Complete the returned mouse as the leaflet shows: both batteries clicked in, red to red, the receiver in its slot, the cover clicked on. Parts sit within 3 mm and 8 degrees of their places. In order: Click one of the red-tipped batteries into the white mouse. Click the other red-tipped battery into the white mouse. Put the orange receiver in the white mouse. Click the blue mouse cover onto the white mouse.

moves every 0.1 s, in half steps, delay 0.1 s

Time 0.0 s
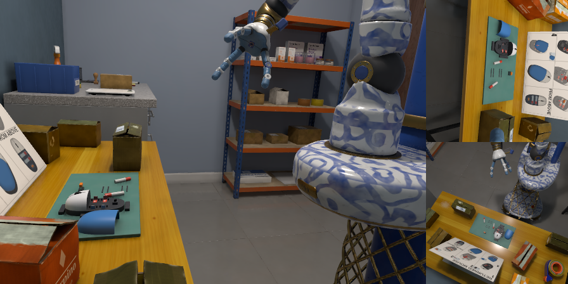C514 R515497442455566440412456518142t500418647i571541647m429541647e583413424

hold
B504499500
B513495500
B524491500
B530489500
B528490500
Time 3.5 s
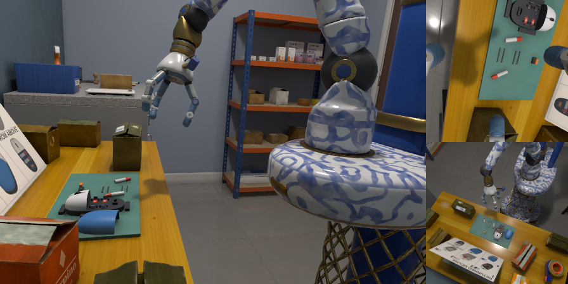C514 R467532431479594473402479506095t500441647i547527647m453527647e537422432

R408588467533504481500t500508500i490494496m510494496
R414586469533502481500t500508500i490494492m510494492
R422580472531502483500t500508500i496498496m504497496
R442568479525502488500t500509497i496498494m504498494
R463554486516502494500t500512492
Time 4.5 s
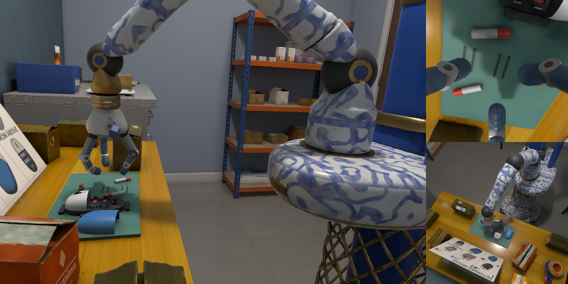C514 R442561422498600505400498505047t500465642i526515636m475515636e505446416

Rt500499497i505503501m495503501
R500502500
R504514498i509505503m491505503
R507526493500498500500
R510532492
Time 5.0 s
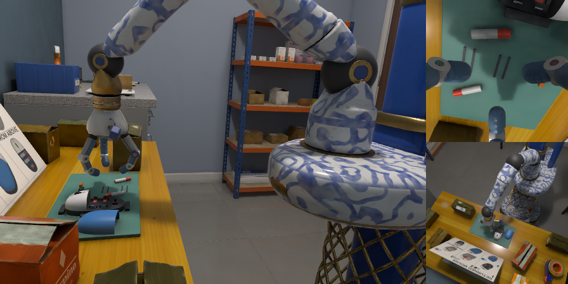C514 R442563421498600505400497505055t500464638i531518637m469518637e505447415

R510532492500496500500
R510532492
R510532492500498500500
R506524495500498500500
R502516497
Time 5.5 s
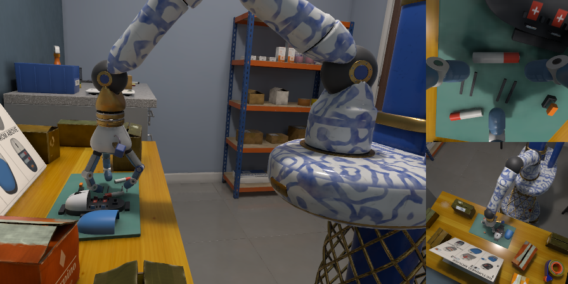C514 R445572419498600505400498502056t500464638i531518638m469518638e502451414

R500510500
R500506500t500502498i498499497m502499497
R500504500t500506495i496497495m504498495
R501504498t500505495i496497495m504498495
R501504498i496498497m503498497
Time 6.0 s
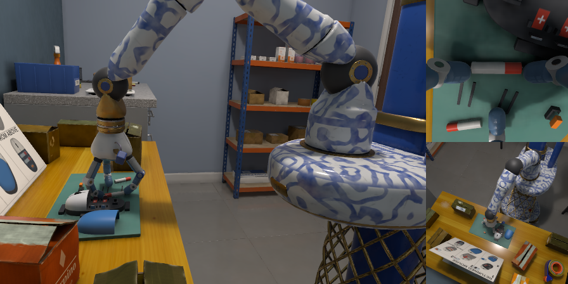C514 R445574419498600505400498502050t500467635i529517634m472517634e502452414

R501504498t500499502i498499500m501499500
Ri497497500m502499500
Rt500500502
Rt500503498i496497498m504498498
Rt500504497i497497498
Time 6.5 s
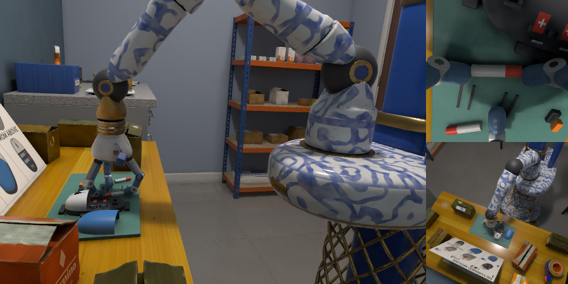C514 R445574419498600505400498502047t500466636i527516634m474515633e502452414

hold
Ri497496498
hold
R500494500
R500486500
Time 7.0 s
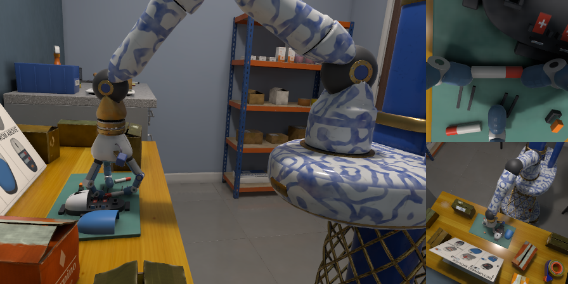C514 R445575419498600505400498502045t500467634i527517633m477513631e502452414

R501474498500504500500
R502468497500510500500
R503470492500526497500
R503480485501542496500
R505488479501556496500
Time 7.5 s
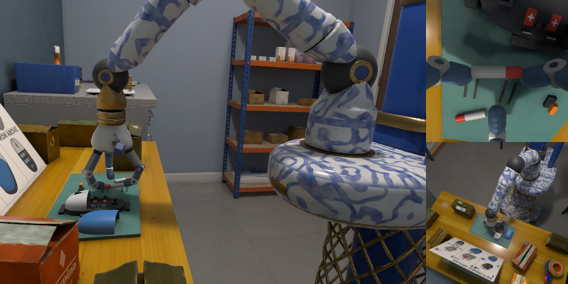C514 R446568418498600505401498511045t500467634i527517633m477513631e504449413

R507492476502566494500
R507494476503570495500i498495498
R507496476505570493500
R508494474506570495500
R507494476506570495500
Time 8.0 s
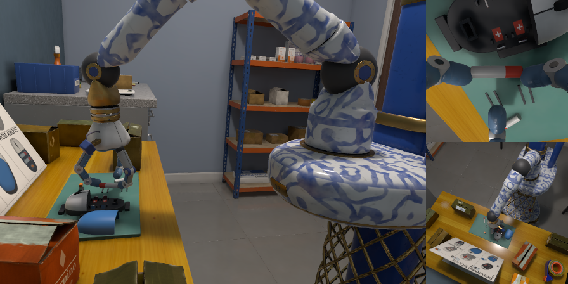C514 R448566411508600505428502569045t500467634i527516633m477513631e504451402

R508494474508570496500
R507496476509570494500
R507494476511570495500
R507494476512568494500
R507494476513566495500
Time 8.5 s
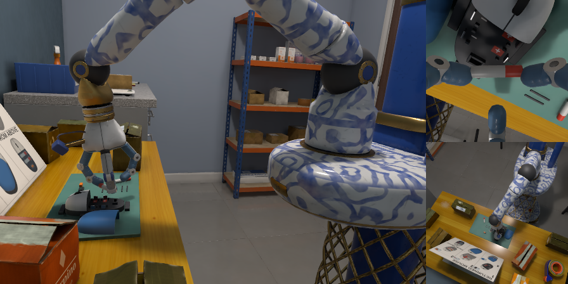C514 R450565405516599505484498599045t500467634i528516633m477513631e504454393

R505498479512560496500
R504504483510546497500
R504510488507530497500
R502512494504516498500
R501512498
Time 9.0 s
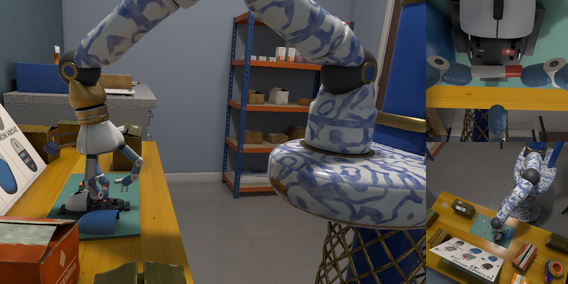C514 R452566400522597505526489596045t500467634i528516633m477513631e504458388

hold
hold
hold
R500508500499502502500
R500514500499504502500
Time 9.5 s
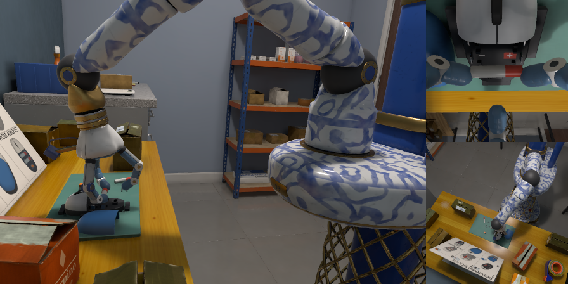C514 R452567400522598505528489595045t500467634i528516633m477513631e503459388

R502514501500504500500
R502510501
R500508500
R500506500t500502499i498497499
Rt500501500i499499500
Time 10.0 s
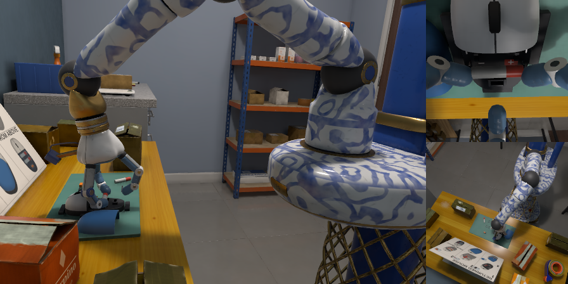C514 R452570400522598504529489595045t500468633i528517633m477513631e503460388

Rt500499501i500500501
Rt500498502i501500502m499501500
Rt500497504i502501503m498501500
Ri503501505m497502501
Rt500496505i504502506
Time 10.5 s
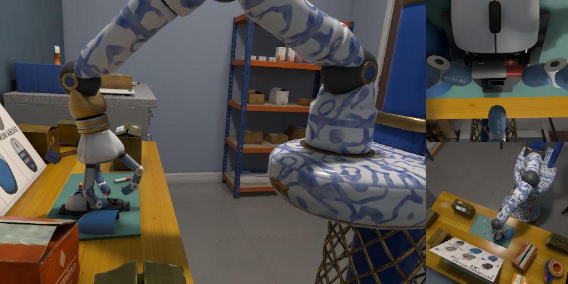C514 R452569400521598504529489595046t500468634i528517634m476514631e503460388

Rt500495504i505502506m498501501
Rt500494503i506502505
Rt500493502i507503505
Rt500494500i508503505
Rt500496499i509504505
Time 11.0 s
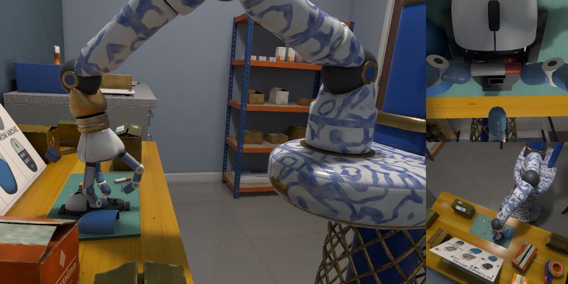C514 R452569400521598505529489595049t500465636i527516636m474515632e503460388

Ri510504505
Rt500502500i511505506
Rt500502502i512505506
Ri513505506
Rt500501501i514506506
Ri515506506
Ri516506506
Ri517506506
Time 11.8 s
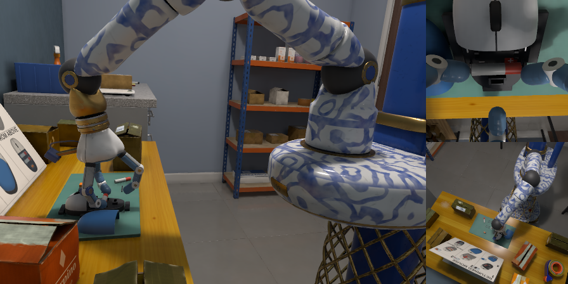C514 R452569400520598505530489595050t500464637i528517637m474515632e503460387

R502512501i517507506
Ri518507506
Ri519507506
hold
Ri520507506
Ri520508506
Ri521508506
hold
Ri522508506
hold
hold
Ri522508506
hold
Ri523508506
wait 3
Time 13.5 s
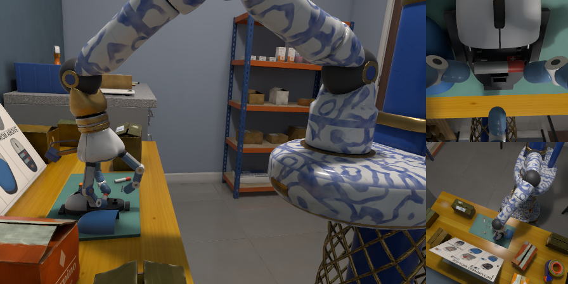C514 R452568400520598505530489595051t500464637i530518637m474515632e503459387

Ri523508506
hold
hold
Ri524508506
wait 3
Ri524508505
hold
hold
Ri524508505
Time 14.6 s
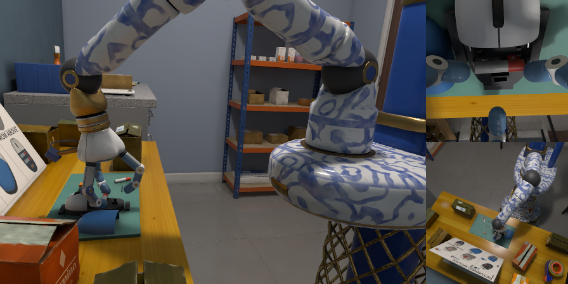C514 R452568399520598506530488595052t500464637i531518638m474515632e504459387

hold
hold
hold
R499514504i524509505
R499512504
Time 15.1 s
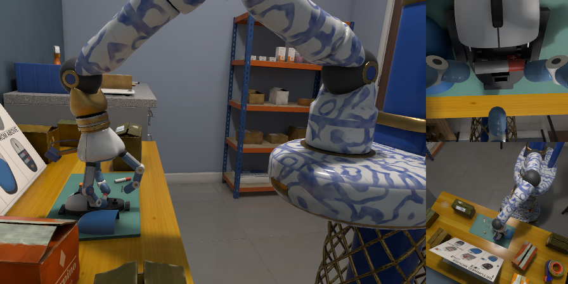C514 R452568399520598506530488595052t500464637i531518638m474515632e504459387

R499508504
R499498502i501500499m497502504
Ri483494496m496502505
Ri480493495m496502504
Ri486495496
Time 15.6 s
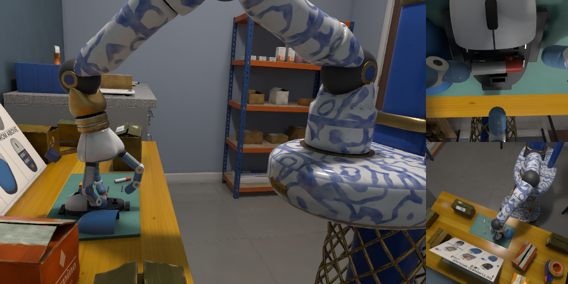C514 R452569400521598505529489595061t500464637i541522640m471517636e503460388

hold
R500498500t500501499i496498497m502499497
R501492498t500507496i492496495m507496496
R500486497t500511496i489494495m510494496
R497490498i490494497m509495498
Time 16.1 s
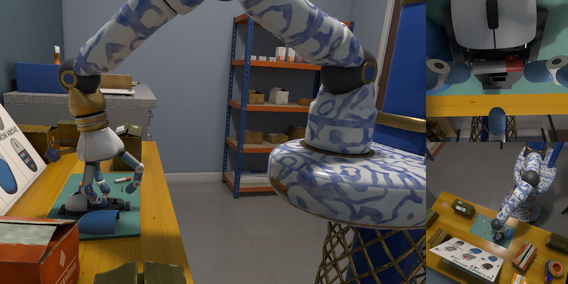C514 R452568400522598505529489595051t500466636i530517636m472516634e503459388

R494500498t500506499i494497499m505497499
R493504500t500503500i495497500m505497500
R494504498t500503500i496498500m503498500
R496504499i499500500m501500500
R497506500t500506498i496498497m504498497
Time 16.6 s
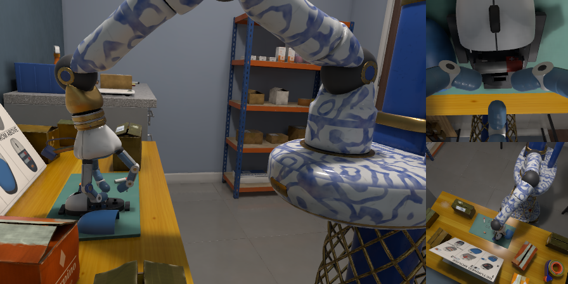C514 R450567399522597505529489595027t500477633i518511633m482510633e503460388

R500508500t500501500i499499500m501500500
R500510500t500501499i496498498m503498498
R500512500t500503498i492495497m507495497
R500512500t500500501i501500501m499500501
R500510500
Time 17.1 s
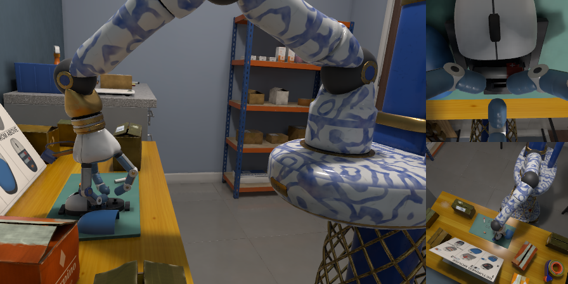C514 R450569399522598505529489595020t500481631i515509630m485509631e502461388

R502508501t500498503i506503504
Rt500497503i506504504
R502506501t500497503i506504504
Rt500496503i506504504
Rt500496504i506504504
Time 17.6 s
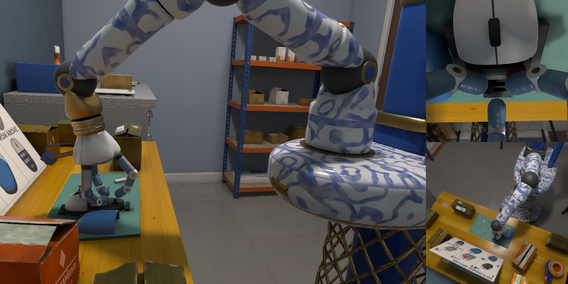C514 R450570399521598504529489595021t500482631i516509631m483510632e502462388

R502504501
R503498500t500495504i506504504
R503490500t500492503i508505504m497502500
R500486500t500486502i512508502m493504500
R499484502t500484501i514509502m488507502
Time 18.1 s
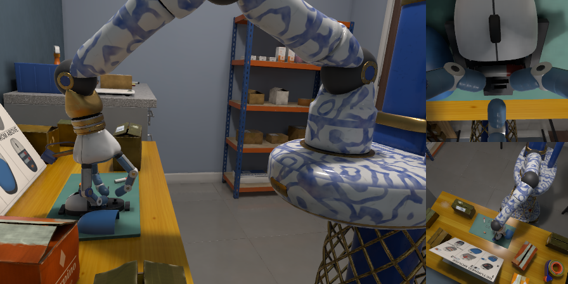C514 R450569399522598505529489595031t500476635i522513635m482510632e503461388

R500478507504500505500t500489502i509506503m488507505
R500474517508498510500t500495502i504502503
R496478537515498520500t500500502
R495488555523496531500
R495492570530494541500t500501500
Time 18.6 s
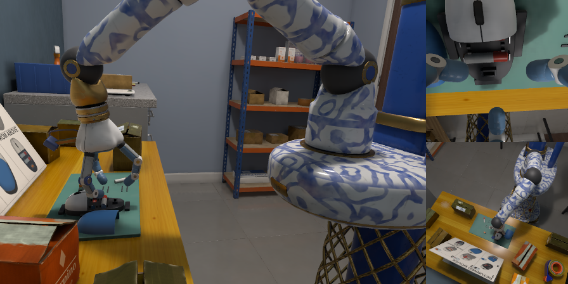C514 R449564405511599512530485594057t500464637i532519638m469518637e508453385

R496494578534494546500
R497494581534494549500t500499501
R496496583536494550500t500499501
R496498575534494546500
R494500567531494539500
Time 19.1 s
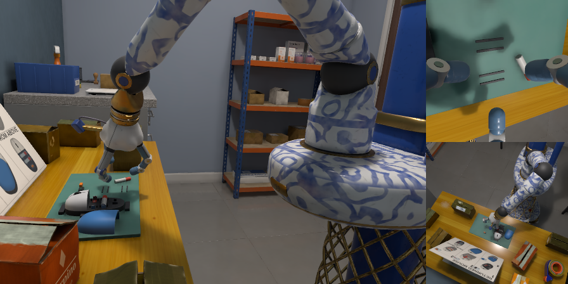C514 R447562427470587539535472589057t500464638i532519638m469518637e516451375

R493510551524496529500
R494520537515498520500
R495522521
R497516508504500505500
R499510502
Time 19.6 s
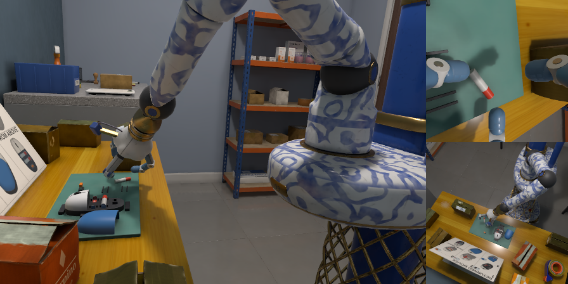C514 R444565437454574549539467586057t500464638i532519638m469518637e514460370

hold
hold
hold
R498510513501500498500
R496520524
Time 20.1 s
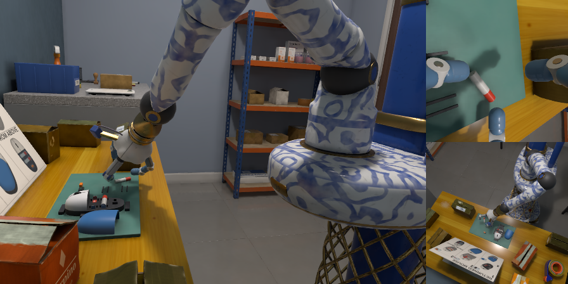C514 R444566438453573550539466586057t500464638i532519638m469518637e513461370

R496520519
R500514507
R501510498
R500506500t500502498i498498497m502499497
R500504500t500505494i496497494m504498495
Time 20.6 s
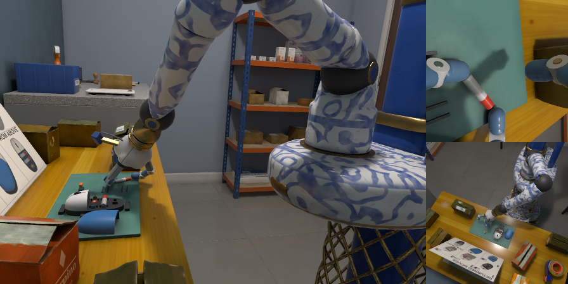C514 R444571441454573550539466585057t500464638i532519638m469518637e510464371

R499504502t500505495i496497495
R499504502i496498497m503498498
R499504502t500500501i499500500m501499500
Rt500500503i497499500m503497499
hold
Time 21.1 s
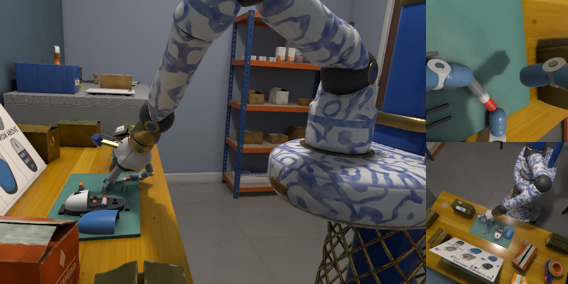C514 R444572441454573550539466585048t500467634i527515633m472517633e510464372

Rt500501500i496498498m505496497
Rt500502498i497498498
R499506502501502498500m505495497
hold
hold
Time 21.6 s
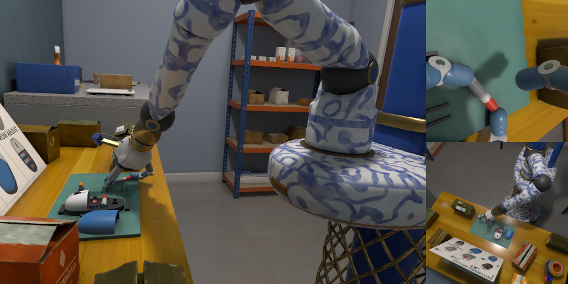C514 R444571441454573550539467586044t500468634i523513631m473518633e509463373

R499498502
R498490499
R499476494501496498500
R499466487499490494500
R496470468497478490500
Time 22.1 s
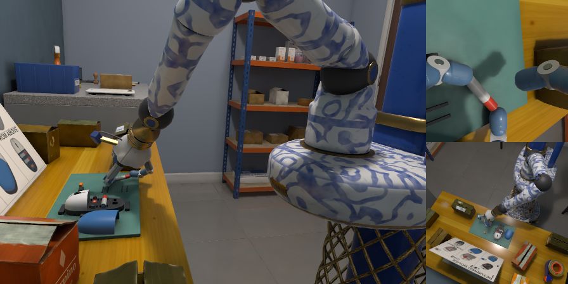C514 R444568440454574549537466586045t500467634i523513631m474517633e511459374

R493478444494464484500m502495499
R491486423492448480500
R489490411491436481500
R487492403490430486500
R487492400491428489500
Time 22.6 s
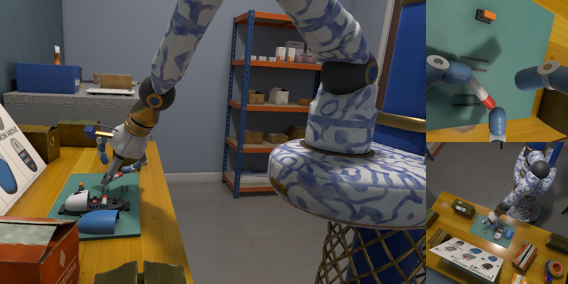C514 R442564422449583525493468594045t500467635i523513631m473516633e514443389

R486492405492430494500
R488494413491436499500
R491502433493450503500
R493508454494466505500e486506541
R497512476496482502500e487510522
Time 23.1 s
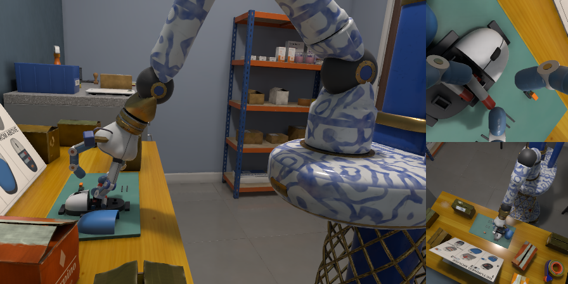C514 R439563399446584493445471578045t500467635i523513631m473516633e512440405

R499512492e490508510
R501508498497498500500t500504498e494506505
Re498502503
hold
hold
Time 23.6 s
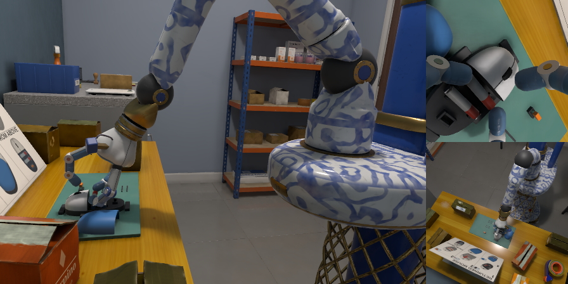C514 R439565397446583489441472576045t500467634i523513631m473516633e511441406

R500504500498494499500
R500508500498488499500
R499510502500490500500
R500508500
R501506498
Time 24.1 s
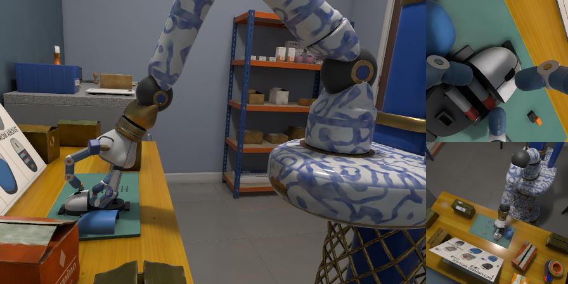C514 R439567397447584485437473573045t500467634i523513631m473516633e509442410

R501506498t500502499m503496498
Rt500501500m501498500
Rt500499501m499500501
R500502500i501501500m498500502
Rt500497503i502501500m497501503
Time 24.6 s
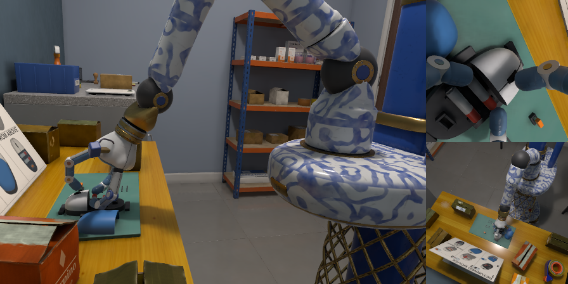C514 R439567397447584485437473572045t500467634i523513631m473517634e509443410

Rt500496504i503502500m497501504
Ri503502501m497502505
Rt500496503m496502505
Rt500495502
Rt500498501m494502504
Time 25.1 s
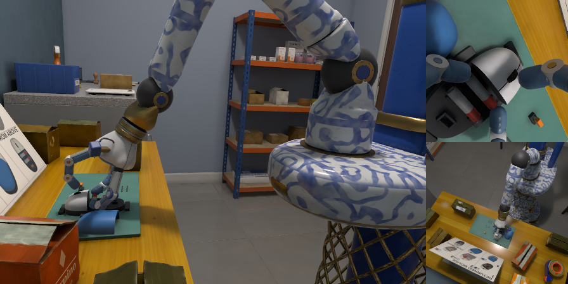C514 R439567397447584485437473572050t500464638i526515632m473518637e509442410

Rt500501500m493502504
Rt500501500m492502504
hold
Rm491502503
Rt500500499m490502503
hold
R499502502m489502503
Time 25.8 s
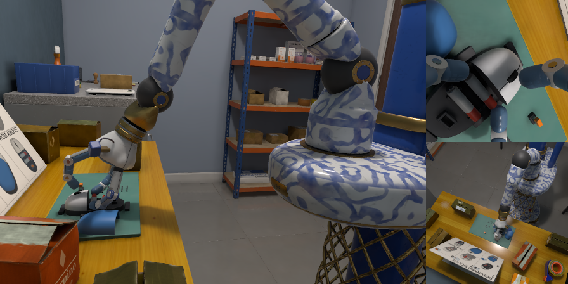C514 R439567397447584486437472572051t500463638i526515632m472519638e509442409

R499498502t500501500m488502503
R500496503
R500494500i504502504m499500499
R500496500i504502505m506498497
Rm507498497
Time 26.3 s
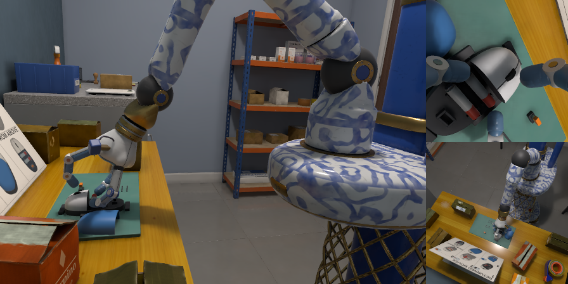C514 R439566397447584485437473572057t500464638i529517635m464519640e510442410

Ri502501502
R500498500t500502498i498499496m504499497
R498494499497500508500t500508495i493496496m507496495
R498490499496500517500t500511495i490494496m511494495
R501494498494500523500t500509497i490494499m510494497
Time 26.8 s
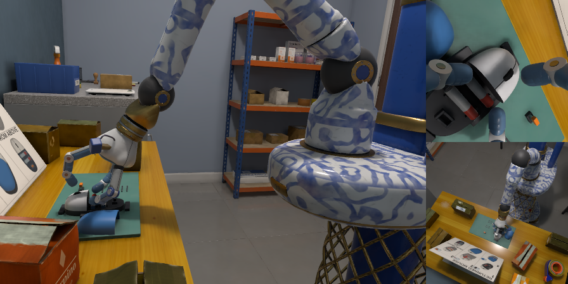C514 R438565397443580484438470573043t500471634i525514633m474515634e510441409

R504502501494500523500i495497499m508495498
R506506502495500518500t500502500i495497500m505497499e491514479
R506504502498500513500t500502500m503498500
R504504501t500503500i499500500m501500500
R502506501t500505498i497498497m504498497
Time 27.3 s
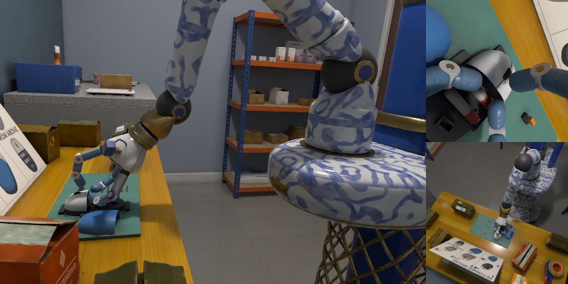C514 R439565397432571482443465574027t500477633i518510633m482510633e508444404

R500510500499500502500t500501500i499500500m501500500
R500512500t500501499i497498499m503498499
R500510500t500503498i493496497m506496497
R500510500t500499501i500500501m499500501
R500510500t500501500i499499499m501499500
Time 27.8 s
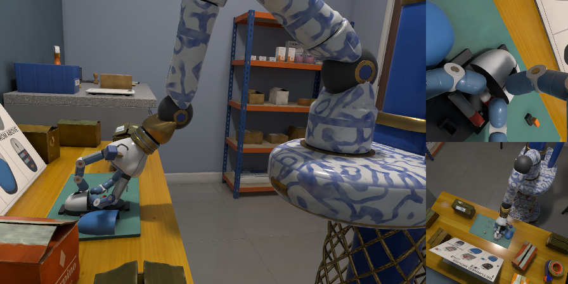C514 R439567397431570481443464574016t500481630i513507630m487508629e507446404

R500508500t500502501i499500500m500499501
Rt500501501i499500499m499500501
R499506502i501500500m498500502
Ri500499501
Rt500499502i502501501m496501502
Rt500498502
R499508502t500499502i500500501m497500503
R499510502t500498502i501501501m496501503
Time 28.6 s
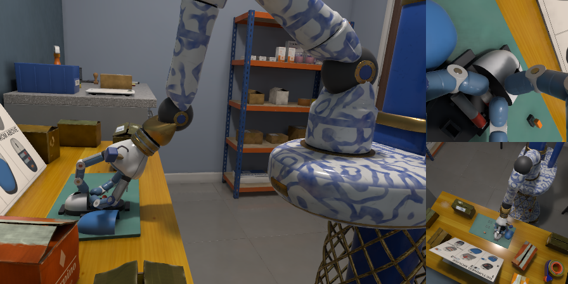C514 R439568397431570481443465574017t500483630i515509632m488509629e507446404

hold
R499510502t500498502i499500500m497500502
hold
Ri499499500
hold
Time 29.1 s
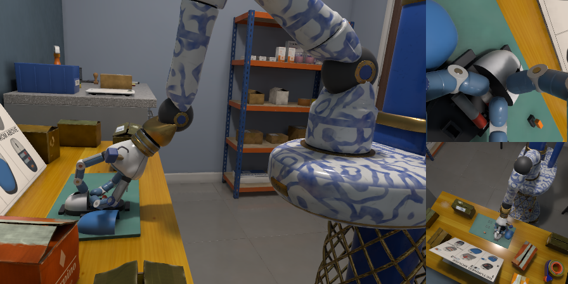C514 R439568397431570481443464574017t500483630i516509632m488509630e506447404

hold
R498502503
R498490503
R494472508t500498502i501501500m496501502
R491454516t500498501i502501500m497502501
R485448528
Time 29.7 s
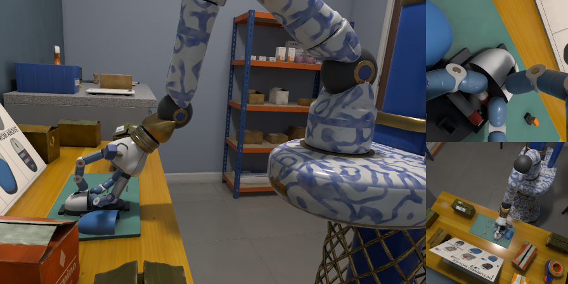C514 R439564398431570481443464574020t500481632i515509632m485509632e509442406

R483458532
hold
R498494503
hold
R500500500
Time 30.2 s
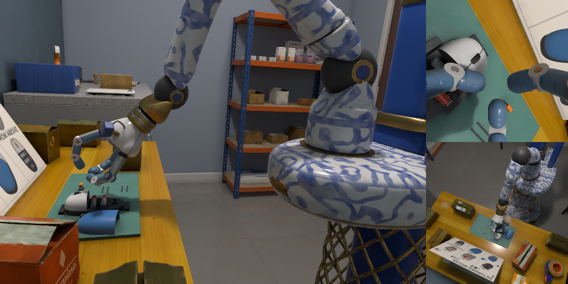C514 R436557403431570481443465574024t500480633i517510632m483510632e512439411

R500500500
R499492502
R498484503
R496480509
R494480513
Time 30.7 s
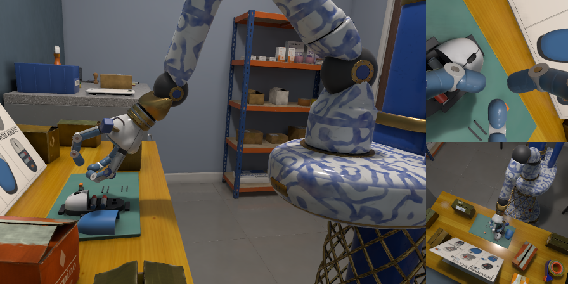C514 R436554403431570481443464574024t500480633i517510632m483510632e513437412

R492484514
R495490511
hold
R499498502
hold
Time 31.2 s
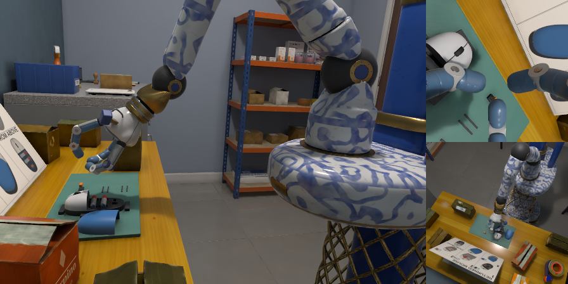C514 R435552406431570481443465574024t500480633i517510632m483510632e515436414

hold
R500498500
Rt500496504i504502504m496502504
Rt500481512i517510513m483510513
Rt500461516i537522517m463521517
Rt500447511i546527511m454526511
Rt500457503i539523502m461522502
Rt500474497
